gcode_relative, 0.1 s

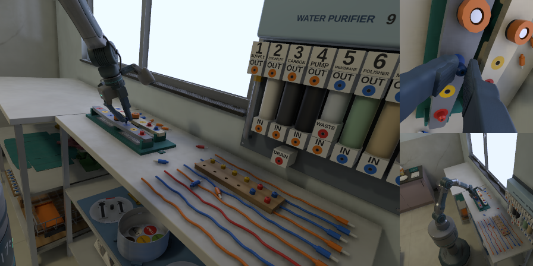R 493 381 920, 37 10 -92, 88 27 39, 12. Base. Camera 292 -493 1197, 50 80 -33, 87 -48 15

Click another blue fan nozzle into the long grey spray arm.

G91 G1 X0.5 Y-0.3 Z-1.1 A0.0 B0.0 C0.0 S7.4
